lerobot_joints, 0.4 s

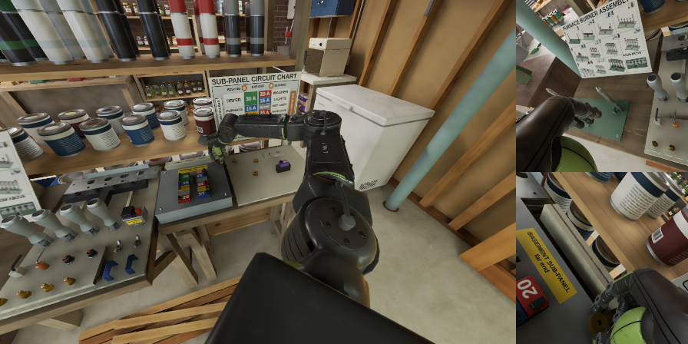R joints 101 79 -110 87 73 -49 35, 515 -527 907, 1 1 -100, 95 -31 0, 5, tips 7 32 125, 24 61 125, 7 44 72, -10 42 64, -21 40 57. L joints 101 30 -68 85 67 -96 49, 574 137 1146, 0 0 -100, -100 0 0, 96, tips 15 12 123, 21 -106 124, 4 -106 125, -13 -107 122, -28 -104 102. Torso joints 379. Base. Head -61 40. Camera 64 -77 1358, 37 -67 -64, -88 -48 0
{"right_j1.pos": 101.5, "right_j2.pos": 79.2, "right_j3.pos": -109.8, "right_j4.pos": 87.4, "right_j5.pos": 72.7, "right_j6.pos": -48.7, "right_j7.pos": 34.9, "right_grip.pos": 5, "right_thumb_x.pos": 6.6, "right_thumb_y.pos": 32.4, "right_thumb_z.pos": 124.5, "right_index_x.pos": 24.1, "right_index_y.pos": 61.1, "right_index_z.pos": 125.4, "right_middle_x.pos": 6.5, "right_middle_y.pos": 43.9, "right_middle_z.pos": 72.2, "right_ring_x.pos": -10.3, "right_ring_y.pos": 41.7, "right_ring_z.pos": 63.8, "right_little_x.pos": -21.1, "right_little_y.pos": 39.7, "right_little_z.pos": 57.2, "left_j1.pos": 101.2, "left_j2.pos": 30.1, "left_j3.pos": -67.7, "left_j4.pos": 84.7, "left_j5.pos": 67.1, "left_j6.pos": -96.0, "left_j7.pos": 49.1, "left_grip.pos": 100, "left_thumb_x.pos": 15.0, "left_thumb_y.pos": 12.0, "left_thumb_z.pos": 123.1, "left_index_x.pos": 21.1, "left_index_y.pos": -105.6, "left_index_z.pos": 124.2, "left_middle_x.pos": 4.0, "left_middle_y.pos": -106.2, "left_middle_z.pos": 125.3, "left_ring_x.pos": -12.6, "left_ring_y.pos": -106.9, "left_ring_z.pos": 121.5, "left_little_x.pos": -28.2, "left_little_y.pos": -104.4, "left_little_z.pos": 102.2, "t1.pos": 379.2, "forward.pos": 0.0, "left.pos": 0.0, "turn_left.pos": 0.0, "pan.pos": -61.1, "tilt.pos": 39.9}

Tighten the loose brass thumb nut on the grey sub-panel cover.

{"right_j1.pos": 101.5, "right_j2.pos": 79.2, "right_j3.pos": -109.8, "right_j4.pos": 87.5, "right_j5.pos": 72.6, "right_j6.pos": -48.8, "right_j7.pos": 35.0, "right_grip.pos": 0, "right_thumb_x.pos": 19.3, "right_thumb_y.pos": 46.2, "right_thumb_z.pos": 119.5, "right_index_x.pos": 18.1, "right_index_y.pos": 48.1, "right_index_z.pos": 120.4, "right_middle_x.pos": 6.5, "right_middle_y.pos": 43.8, "right_middle_z.pos": 72.2, "right_ring_x.pos": -10.4, "right_ring_y.pos": 41.7, "right_ring_z.pos": 63.0, "right_little_x.pos": -20.7, "right_little_y.pos": 39.8, "right_little_z.pos": 57.4, "left_j1.pos": 101.2, "left_j2.pos": 30.2, "left_j3.pos": -67.7, "left_j4.pos": 84.7, "left_j5.pos": 67.1, "left_j6.pos": -96.0, "left_j7.pos": 49.1, "left_grip.pos": 100, "left_thumb_x.pos": 15.0, "left_thumb_y.pos": 11.9, "left_thumb_z.pos": 123.1, "left_index_x.pos": 21.1, "left_index_y.pos": -105.6, "left_index_z.pos": 124.2, "left_middle_x.pos": 4.0, "left_middle_y.pos": -106.2, "left_middle_z.pos": 125.3, "left_ring_x.pos": -12.6, "left_ring_y.pos": -106.9, "left_ring_z.pos": 121.5, "left_little_x.pos": -28.2, "left_little_y.pos": -104.4, "left_little_z.pos": 102.2, "t1.pos": 379.2, "forward.pos": -0.2, "left.pos": 0.1, "turn_left.pos": 0.0, "pan.pos": -61.1, "tilt.pos": 39.9}
